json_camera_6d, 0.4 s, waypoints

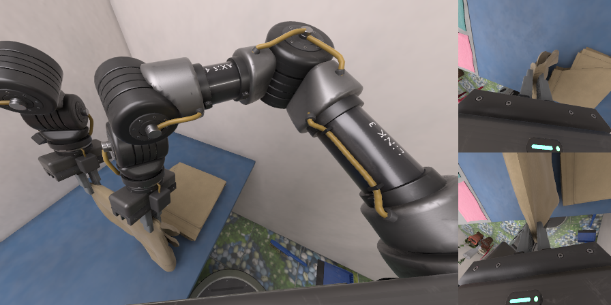R -175 161 350, -14 86 48, 42 -39 82, 11. L -370 95 415, -12 85 52, 43 -43 80, 9. Base. Camera 628, 0 -70 -72
{"right": {"position": [-0.175, 0.161, 0.350], "rotation": [-0.897, -0.315, 0.310, 0.421, -0.392, 0.818], "gripper": 0.011}, "left": {"position": [-0.370, 0.095, 0.415], "rotation": [-0.897, -0.314, 0.311, 0.426, -0.426, 0.798], "gripper": 0.009}, "base": [0.000, 0.000, 0.000]}

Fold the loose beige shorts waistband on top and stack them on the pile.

{"right": {"position": [-0.172, 0.182, 0.378], "rotation": [-0.898, -0.314, 0.309, 0.418, -0.386, 0.822], "gripper": 0.006}, "left": {"position": [-0.367, 0.115, 0.443], "rotation": [-0.904, -0.311, 0.293, 0.411, -0.445, 0.796], "gripper": 0.005}, "base": [0.000, 0.000, -0.001]}
